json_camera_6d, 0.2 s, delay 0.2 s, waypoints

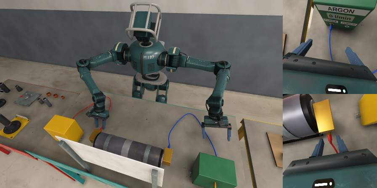R -271 216 957, -6 92 38, -95 -17 26, 41. L 410 238 793, 16 94 29, -91 3 42, 110. Base. Camera 918, -7 -70 -71
{"right": {"position": [-0.271, 0.216, 0.957], "rotation": [-0.303, 0.350, -0.886, -0.951, -0.168, 0.259], "gripper": 0.041}, "left": {"position": [0.410, 0.238, 0.793], "rotation": [-0.389, 0.328, -0.861, -0.906, 0.030, 0.421], "gripper": 0.110}, "base": [0.000, 0.000, 0.000]}

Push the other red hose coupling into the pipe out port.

{"right": {"position": [-0.260, 0.137, 0.943], "rotation": [-0.292, 0.349, -0.891, -0.954, -0.166, 0.248], "gripper": 0.094}, "left": {"position": [0.410, 0.238, 0.793], "rotation": [-0.390, 0.332, -0.859, -0.905, 0.034, 0.424], "gripper": 0.110}, "base": [0.000, 0.000, 0.001]}
